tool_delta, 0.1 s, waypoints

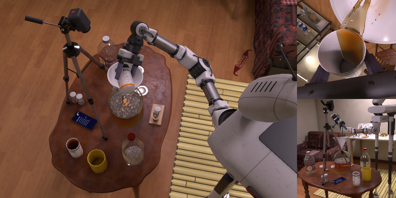R -106 1176 800, -31 65 -69, 72 64 27, 64. Base. Camera 1639, 0 86 51, 100 0 0

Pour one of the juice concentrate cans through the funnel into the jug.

R502500498503494504490
